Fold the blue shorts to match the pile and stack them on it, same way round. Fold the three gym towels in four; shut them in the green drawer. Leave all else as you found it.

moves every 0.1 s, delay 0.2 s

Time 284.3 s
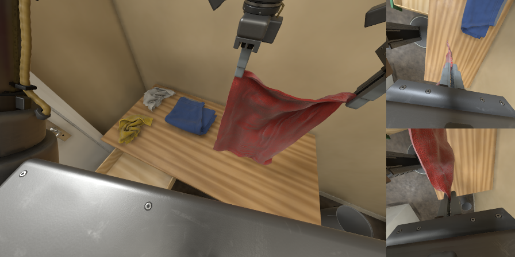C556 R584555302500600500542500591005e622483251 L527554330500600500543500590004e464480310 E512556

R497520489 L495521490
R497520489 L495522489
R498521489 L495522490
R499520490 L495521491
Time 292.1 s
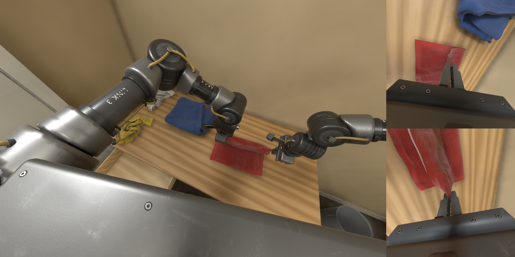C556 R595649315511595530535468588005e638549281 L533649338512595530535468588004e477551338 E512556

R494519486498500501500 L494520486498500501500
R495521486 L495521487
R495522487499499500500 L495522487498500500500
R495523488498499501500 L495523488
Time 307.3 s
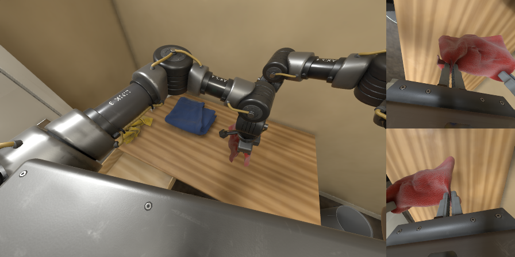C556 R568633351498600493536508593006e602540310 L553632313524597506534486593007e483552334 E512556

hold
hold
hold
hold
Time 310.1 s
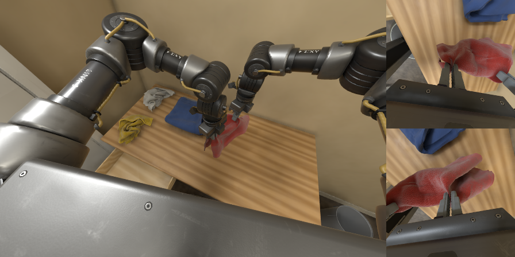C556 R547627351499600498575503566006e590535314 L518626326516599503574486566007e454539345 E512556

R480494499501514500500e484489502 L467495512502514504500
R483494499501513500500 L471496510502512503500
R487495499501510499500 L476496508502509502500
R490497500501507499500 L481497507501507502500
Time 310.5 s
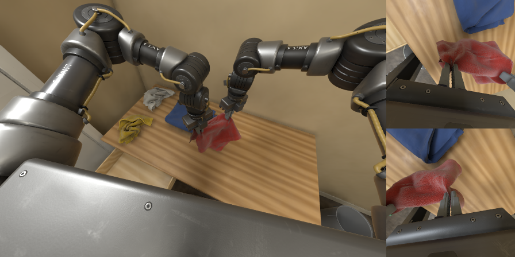C556 R538624351499600499587501549005e583533316 L502624331512599503587488548007e440535346 E512556

R494499500 L489498504
hold
hold
L501500499
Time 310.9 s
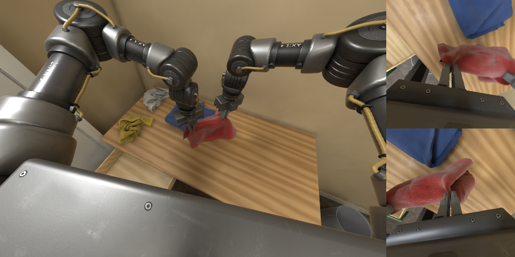C556 R534623351500600500592500539005e580532317 L495623334510599504591489539007e433534347 E512556

hold
hold
hold
hold
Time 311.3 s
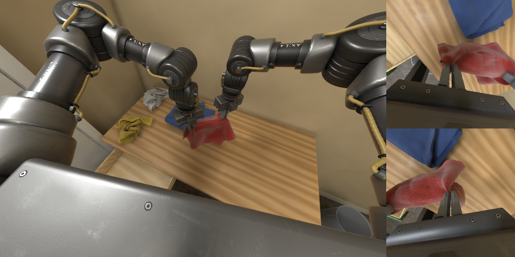C556 R533623351500600500592500539005e579532317 L494623334510599504591489539007e432534347 E512556

B500500503
B500500509
B500500519
B500500528
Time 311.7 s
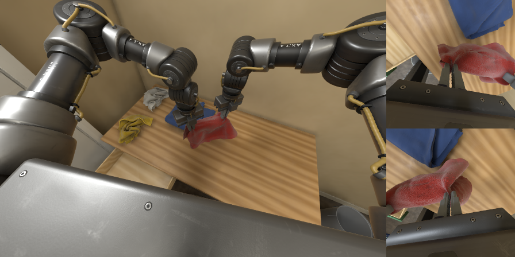C556 R533623351500600500592500539005e579532317 L494623334510599504591489539007e432534346 E512556

R498499500 L497500500 B500500536
B500500544
R499499500 B500500551
B500500558
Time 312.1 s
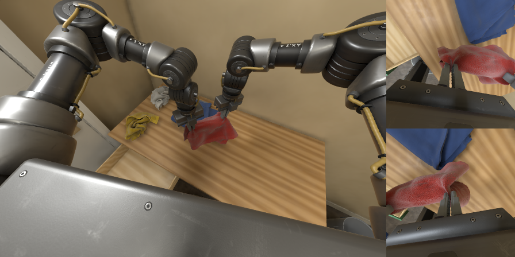C556 R533623351500600500592500539005e579532317 L494623334510599504591489539007e432534347 E512556

R499500500 B500500564
B500500568
L498500500 B500500573
B500500577
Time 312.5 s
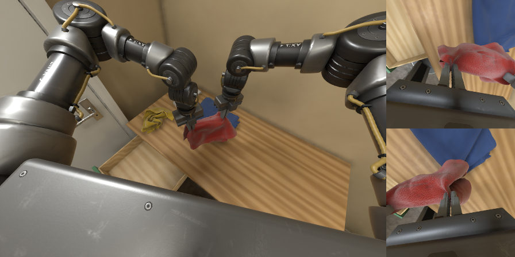C556 R533623351500600500592500539005e576532319 L494623334510599504591489539007e429534345 E512556

L499499499 B500500581
B500500581
R500499500 B500500584
B500500583
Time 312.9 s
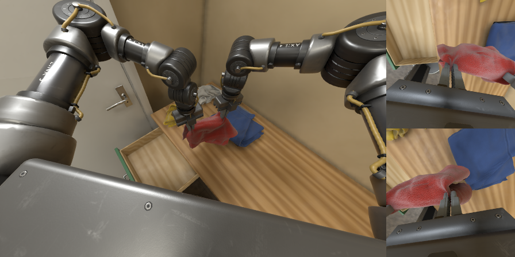C556 R533623351500600500592500539005e579532316 L494623334510599504591489539007e432534346 E512556

B500500583
B500500580
B500500576
B500500573
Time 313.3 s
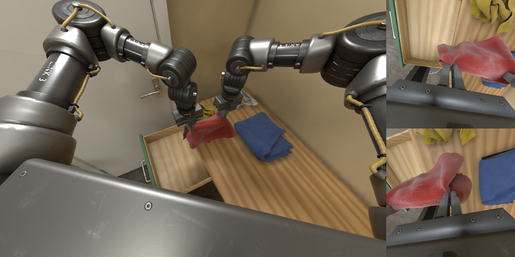C556 R533623351500600500592500539005e576532319 L494623334510599504591489539007e428533345 E512556

B500500568
B500500563
B500500556
R501500499 B500500550
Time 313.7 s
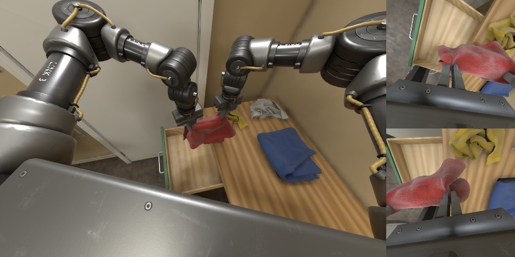C556 R533623351500600500592500539005e579532317 L494623334510599504591489539007e432534346 E512556

B500500542
R502499499 L501500499 B500500534
B500500525
L501500500 B500500516
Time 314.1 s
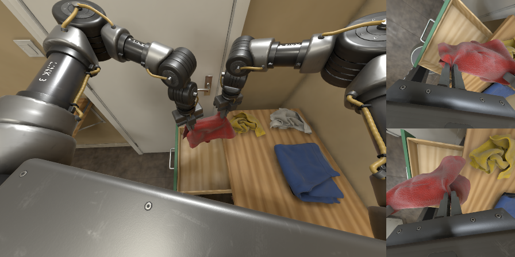C556 R533623351500600500592500539005e578532318 L494623334510599504591489539007e431534346 E512556

R502500499500500500500 L502500500 B500500508
hold
hold
R501500500
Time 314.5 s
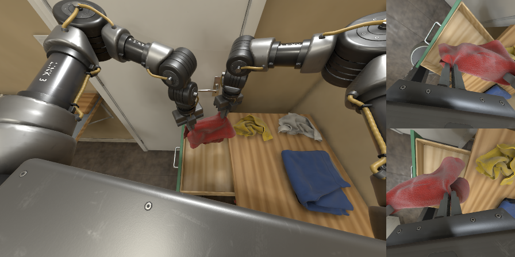C556 R533622351500600500592500539005e579532317 L494623334510599504591489539007e433534347 E512556

hold
hold
R500500500500500500500
hold
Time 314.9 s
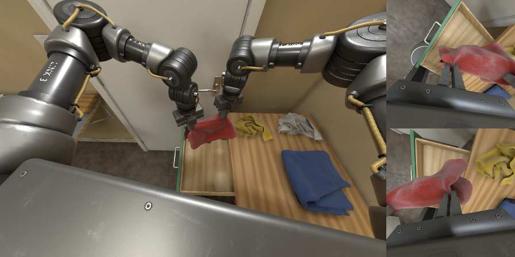C556 R533623351500600500592500538005e579532317 L494623334510599504591489539007e432534347 E512556

hold
hold
hold
hold
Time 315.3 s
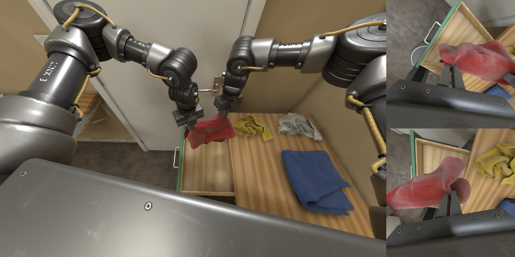C556 R533623351500600500592500538005e579532317 L494623334510599504591489539007e432534347 E512556

hold
hold
hold
hold
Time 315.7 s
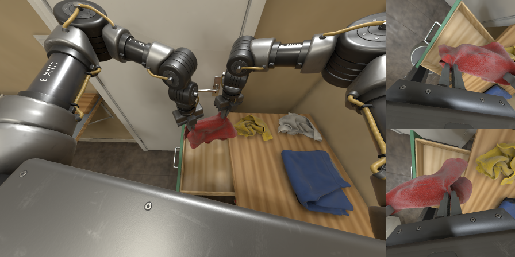C556 R533623351500600500592500538005e579532317 L494623334510599504591489539007e433534347 E512556

hold
hold
hold
hold
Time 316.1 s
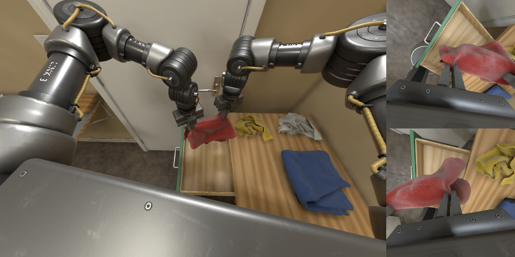C556 R533623351500600500592500538005e579532317 L494623334510599504591489539007e433534347 E512556

hold
hold
hold
hold
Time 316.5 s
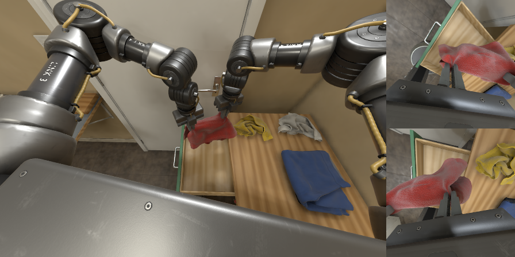C556 R533623351500600500592500538005e579532317 L494623334510599504591489539007e432534347 E512556

hold
hold
hold
hold
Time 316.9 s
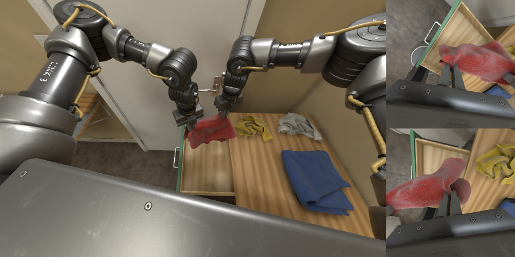C556 R533623351500600500592500538005e579532317 L494623334510599504591489539007e433534347 E512556

hold
hold
hold
hold
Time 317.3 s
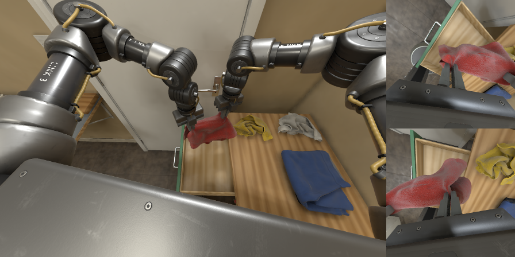C556 R533623351500600500592500538005e579532317 L494623334510599504591489539007e433534347 E512556

hold
hold
hold
hold
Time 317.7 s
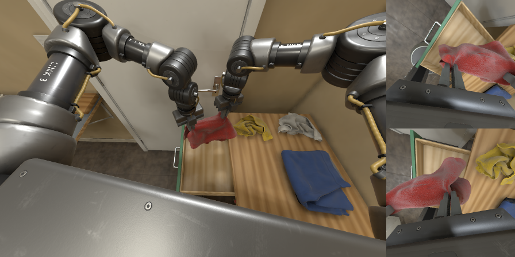C556 R533623351500600500592500538005e579532317 L494623334510599504591489539007e433534347 E512556

hold
hold
hold
hold
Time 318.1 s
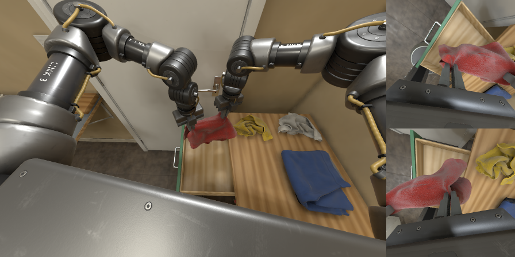C556 R533623351500600500592500538005e579532317 L494623334510599504591489539007e433534347 E512556

hold
hold
hold
hold
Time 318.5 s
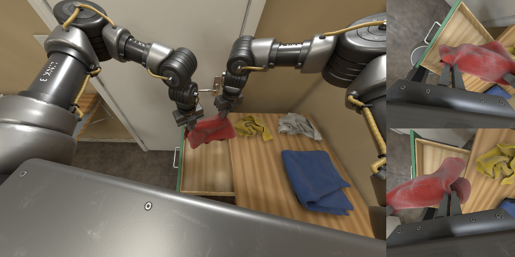C556 R533623351500600500592500538005e579532317 L494623334510599504591489539007e433534347 E512556

hold
hold
hold
hold
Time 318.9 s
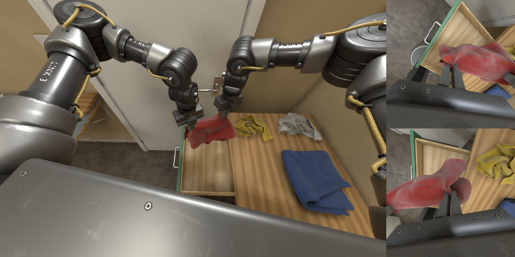C556 R533623351500600500592500538005e579532317 L494623334510599504591489539007e433534347 E512556

hold
hold
hold
hold
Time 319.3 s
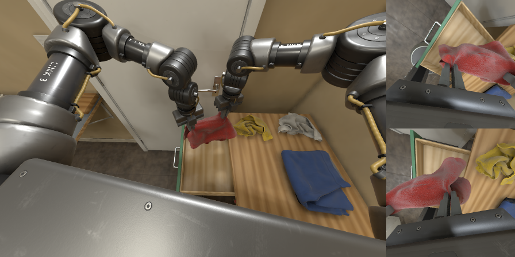C556 R533623351500600500592500538005e579532317 L494623334510599504591489539007e433534347 E512556

hold
hold
hold
hold
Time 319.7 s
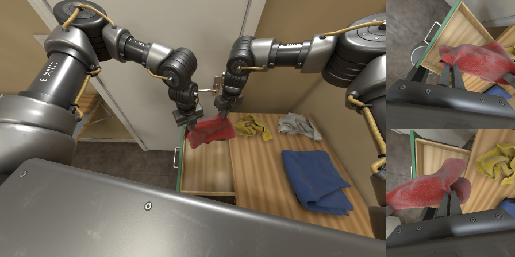C556 R533623351500600500592500538005e579532317 L494623334510599504591489539007e433534347 E512556

hold
hold
hold
hold
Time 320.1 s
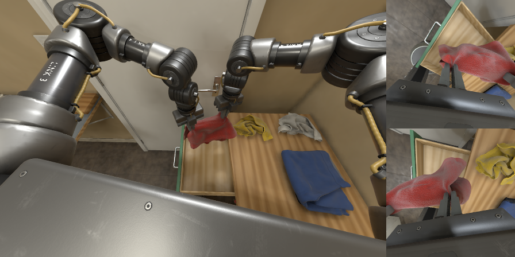C556 R533623351500600500592500538005e579532317 L494623334510599504591489539007e433534347 E512556

hold
hold
hold
hold
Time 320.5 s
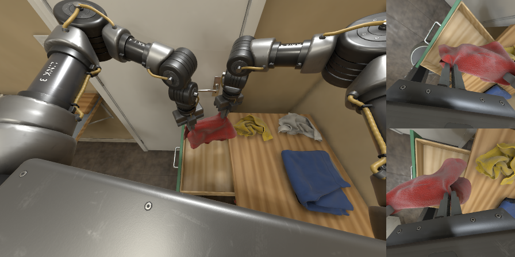C556 R533623351500600500592500538005e579532317 L494623334510599504591489539007e433534347 E512556

hold
hold
R500500500 L500500500
R500503502501501500500 L500504505501501500500
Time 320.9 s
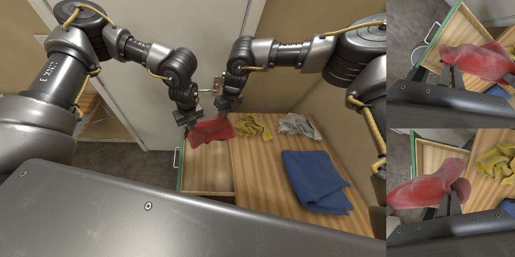C556 R533623351500600500592500538005e579532317 L494623334510599504591489539007e433534347 E512556

R501508505501502500500 L500508510501503501500
R501513509502504500500 L499512515502504501500
R501515512503505499500 L499515519503505501500
R502518513504506499500 L499518522503506501500
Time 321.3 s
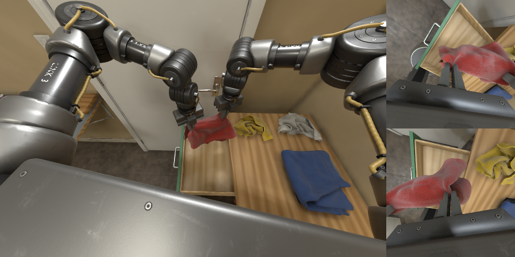C556 R534624352500600501593500537005e579533317 L494625337510599504592489537007e433535347 E512556

R502520514504507499500 L500519524504508501500
R502521515504508500500 L500520526504508501500
R502522515504508500500 L500521527504508501500
R502522516505508499500 L500522528504508501500
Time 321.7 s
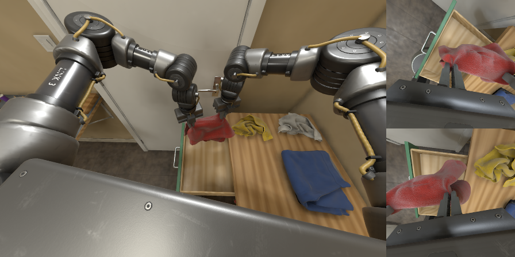C556 R534631357501600505596497528005e577539318 L494632345509599508595489528007e433540347 E512556

R502522515505508499500 L500522528504509501500
R502522514505509499500 L500522526505509501500
R503522513504508500500 L500522523505508501500
R502522511504507500500e493516501 L500522519504506500500e504513501
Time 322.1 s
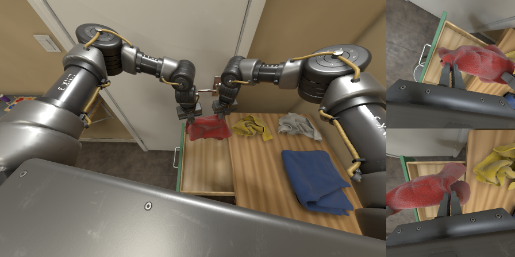C556 R535641364503599511598496517005e574547319 L494641357508599512598490516007e434546348 E512556

R502523509504505499500e492516501 L501522516504504500500e503512499
R502523507504504499500e493517500 L501523513504504500500e504515501
R501523506504504499500e494518500 L501523512504504500500e504515499
R502523505504504499500e495517499 L501523511503504500500
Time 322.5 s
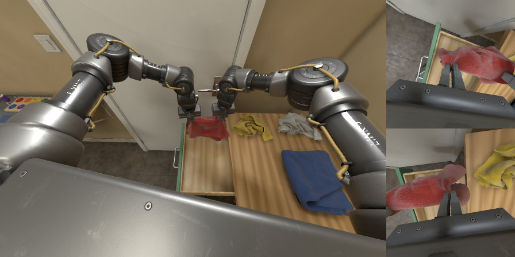C556 R536650369505599516600494507005e571554320 L494650365509598517599490506007e435552348 E512556

R502523505504504499500 L501522510503504500500
R502522505503504499500 L501522510504504500500
R501521505503504499500e494523497 L501521510504504500500
R501519504503504499500 L501519509503503500500
